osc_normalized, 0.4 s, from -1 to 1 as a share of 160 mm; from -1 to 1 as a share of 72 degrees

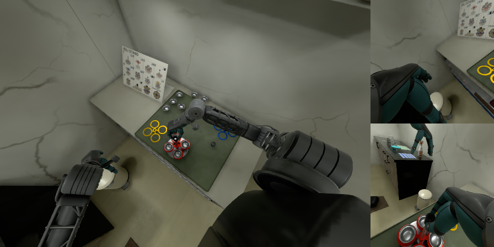R 399 -196 1026, -19 25 -95, 80 60 0, 9, tips 15 29 124, 15 62 125, 7 45 63, -10 43 56. L 527 102 1107, 0 0 -100, -100 0 0, 96, tips 15 12 123, 21 -106 124, 4 -106 125, -13 -107 122. Base. Camera 201 -48 1673, 29 -35 -89, -76 -65 0

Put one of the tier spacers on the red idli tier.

[-0.009, 0.001, -0.078, 0.000, 0.000, 0.000, 1.00, 0.000, 0.000, 0.000, 0.000, 0.000, 0.000, 0.000, 0.000, 0.000, 0.000, 0.000, 0.000, 0.000, 0.000, 0.000, 0.000, 0.000, 0.000, -1.00, 0.000, 0.000, 0.000, 0.000, 0.000, 0.000, 0.000, 0.000, 0.000, 0.000, 0.000, 0.000, 0.000, 0.000, 0.000]
